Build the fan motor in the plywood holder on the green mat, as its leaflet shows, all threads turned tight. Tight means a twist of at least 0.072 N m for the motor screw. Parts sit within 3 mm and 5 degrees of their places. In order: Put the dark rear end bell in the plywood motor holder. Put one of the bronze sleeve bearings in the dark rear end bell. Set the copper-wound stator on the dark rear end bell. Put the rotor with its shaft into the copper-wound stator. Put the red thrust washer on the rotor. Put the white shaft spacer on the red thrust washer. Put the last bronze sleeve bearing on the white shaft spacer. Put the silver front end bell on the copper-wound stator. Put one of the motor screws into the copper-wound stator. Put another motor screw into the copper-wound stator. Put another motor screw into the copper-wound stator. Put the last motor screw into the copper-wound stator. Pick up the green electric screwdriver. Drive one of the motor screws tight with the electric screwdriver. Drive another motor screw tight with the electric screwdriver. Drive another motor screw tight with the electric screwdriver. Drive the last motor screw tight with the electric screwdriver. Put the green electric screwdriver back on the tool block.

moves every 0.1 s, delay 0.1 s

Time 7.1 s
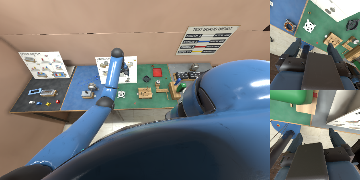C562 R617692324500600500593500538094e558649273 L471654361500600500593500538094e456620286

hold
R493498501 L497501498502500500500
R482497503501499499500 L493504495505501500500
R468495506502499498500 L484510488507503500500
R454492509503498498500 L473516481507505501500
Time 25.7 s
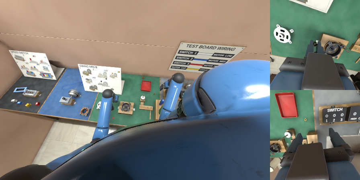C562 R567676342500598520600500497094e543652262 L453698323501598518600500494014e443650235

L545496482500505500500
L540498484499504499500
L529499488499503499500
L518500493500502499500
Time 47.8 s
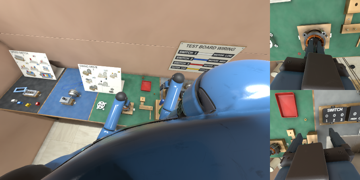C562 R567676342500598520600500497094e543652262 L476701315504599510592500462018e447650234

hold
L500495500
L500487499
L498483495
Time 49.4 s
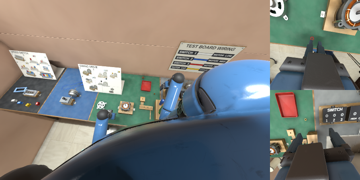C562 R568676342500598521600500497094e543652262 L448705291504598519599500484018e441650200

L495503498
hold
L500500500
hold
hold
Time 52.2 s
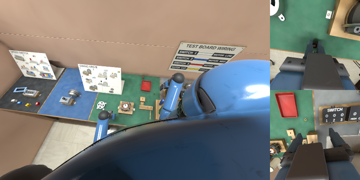C562 R567676342500598520600500497094e543652262 L445715293503598520599500487018e441650202

L517457514
L522457517
L525458519
L528462522
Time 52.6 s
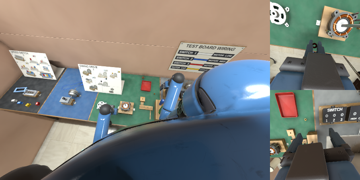C562 R567676342500598521600500497094e543652262 L453696300503598521599500487018e441651208

L532468526
L534476527
L534485527
L529493523
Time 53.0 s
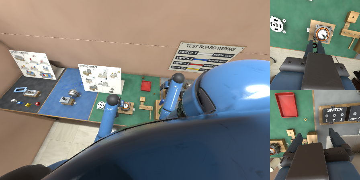C562 R567676342500598520600500497094e543652262 L468683311503598520599500487018e443652224

L521497516
L511499508
L504499503
hold
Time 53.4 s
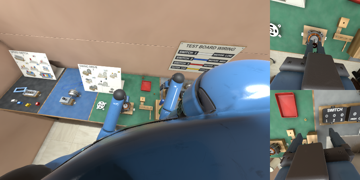C562 R567676342500598520600500497094e542652262 L475682316503598520599500487018e447650233

hold
hold
hold
hold
hold
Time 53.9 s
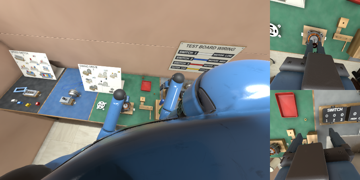C562 R567676342500598520600500497094e543652262 L476682317503598520599500486018e448650234

L499502499503499501500
L499503499506499502500
L500503499507500502500
L500504499506500502500
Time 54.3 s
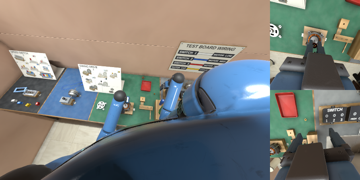C562 R567676342500598520600500497094e543652262 L476683317501597524599502487018e447651231

L500508499
L500512500
L500520501
L500528500
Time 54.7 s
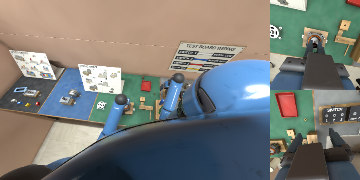C562 R567676342500598521600500497094e543652262 L475686317500596530599504488018e446651228

L500529499
L500526499
L500518500
L500510500
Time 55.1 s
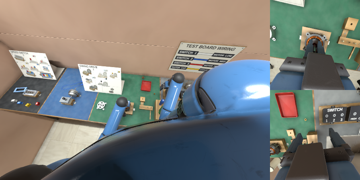C562 R567676342500598520600500497094e543652262 L476699316500596529599504488018e445651226

L500504500
hold
L500500500
hold
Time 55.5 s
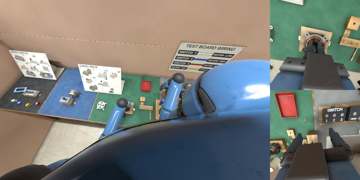C562 R567676342500598520600500497094e543652262 L475701316500596530599504488018e445651225

hold
hold
L500500500500500500510
L500500500500500500504
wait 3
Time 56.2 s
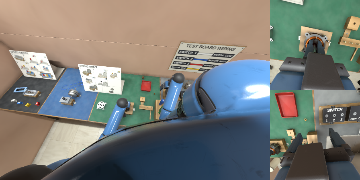C562 R567676342500598520600500497094e543652262 L475701316500596529599504488023e445651225

hold
L500496500
L500489500
L500485498
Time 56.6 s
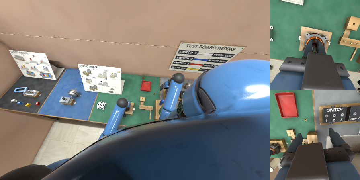C562 R567676342500598520600500497094e543652262 L475700316500596529599504488022e445651225

L500486495
L499488489
L497489482
L497491480
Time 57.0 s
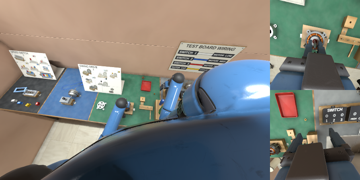C562 R567676342500598520600500497094e543652262 L475694313500596530599504488022e444652224

L498493484
L499496491
L499499496
hold
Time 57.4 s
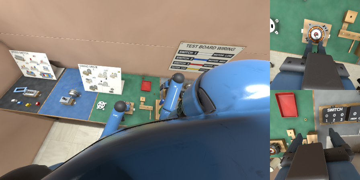C561 R568676343500598521600500497094e543652262 L474692307500595530599504488022e442652219

hold
hold
R504504507501501500460 L490498495500498500500
R508510516501501500460 L478496490499496500500
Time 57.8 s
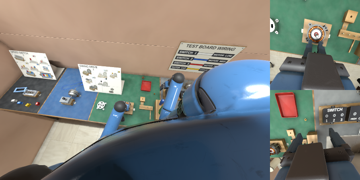C562 R568676343500598521600500497094e543652262 L474692307500596530599504488022e442652218

R512517527502501500460 L466494486499493499500
R516522536503502499460 L456493484499490499500
R518524539503503499460 L450492484498489499500
R518525540503503500467 L448492485498489499500
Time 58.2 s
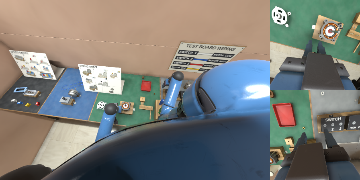C562 R573683354501597523600500495063e545651269 L460689302498596528600503498022e439651210

R518525540503502500500 L448492488498489499500
R518524540503502499500 L447491491498489500500
R519524540503503499500 L446491494499488500500
R518525539503503500500 L446492497499488500500
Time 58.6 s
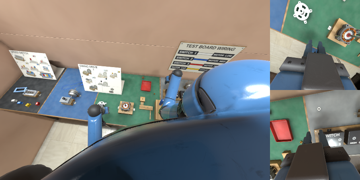C562 R582696373502596527600500491030e550648282 L434685296496597525599500516022e442651205

R517523537503502500500 L446492498498489500500
R515519533503502499500 L446491498498489500500
R511514524 L446491498499489500500
R507508515501501500500 L445491498499489501500
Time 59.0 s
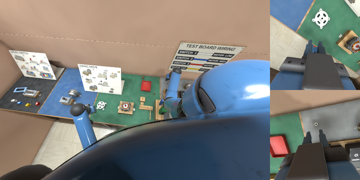C562 R589705388504595530599500488030e556643295 L410681295493597522594499533022e444651212

R503503507 L445491498499489501500
L446492498499489500500
L449492498499489500500
L453492498499490501500
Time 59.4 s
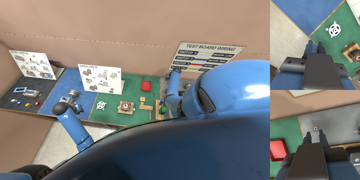C562 R590707391504595530599500487030e558640300 L387678294491598519588499548022e438652223

L465494499499493501500
L478496500499495501500
L490497500
hold
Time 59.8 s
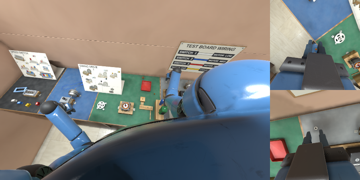C562 R590707391504595530599500487030e558641300 L374676294488598517583500556022e431650230

L500499500500500500500
L500500500
hold
hold
hold
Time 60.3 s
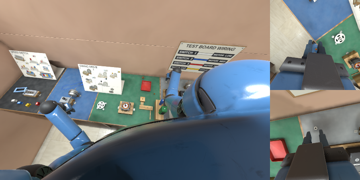C562 R590707391504595531599500487030e558641300 L373675294488598517583500556022e430650231

hold
R501509502
R501520505
R501527507
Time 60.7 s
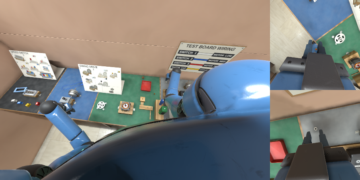C562 R590710392504595530599500487030e558640301 L373675294488598517583500556022e430650231

R501529508
R501524506
R501516504
R500507502
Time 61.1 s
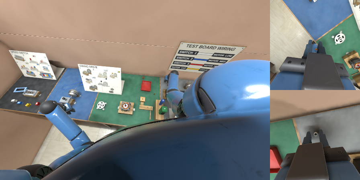C562 R591721394504595530599500487030e561635307 L373675294488598517583500556022e430650230

R500501500
hold
hold
R500500500
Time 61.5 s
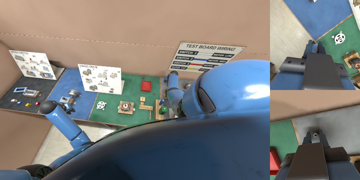C562 R591722395504595531599500487030e562634309 L373675294488598517583500556022e430650231

hold
hold
hold
R500499500500500500470
hold
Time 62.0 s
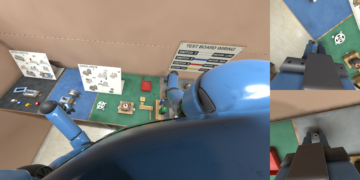C562 R591723395504595530599500487030e562634309 L373675294488598517583500556022e430650230

hold
hold
hold
hold
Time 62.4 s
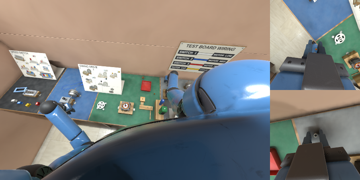C562 R591722395504595530599500487030e562634309 L373675294488598517583500556022e430650230

R500500499
hold
R500498500
R500490500
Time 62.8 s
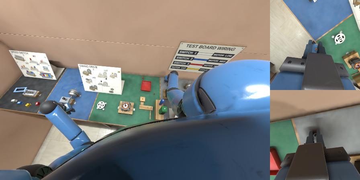C562 R591722395504595530599500487013e562634309 L373675294488598517583500556022e430650230

R499480499
R496475497
R492476494
R484480488
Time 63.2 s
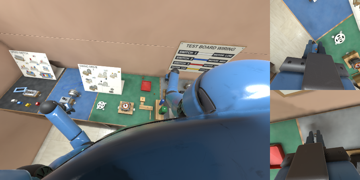C562 R590714394504595531599500487013e560637305 L373675294488598517583500556022e430650230

R476485482
R467487476500499500500
R461487472
R459487470500499500500
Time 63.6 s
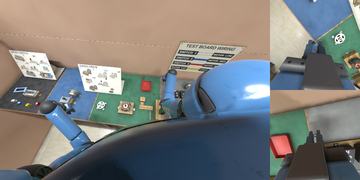C562 R580708387504595531599500487013e553644293 L373675294488598517583500556022e430650230

R458487469
R458487469500499500500
R459487470
R459487470
